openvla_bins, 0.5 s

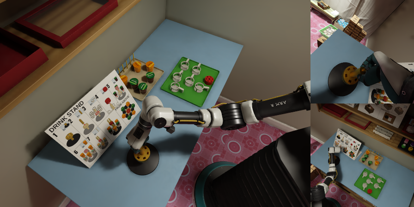R -63 195 793, 0 53 85, -63 66 -42, 9, tips 13 30 124, 15 64 125, 7 44 68, -10 40 60, -21 39 54. Base. Camera 1745, 0 -54 -84

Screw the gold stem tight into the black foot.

128 128 128 128 165 188 0 129 129 128 128 128 128 128 128 125 129 129 127 127 129 126 128 128 128
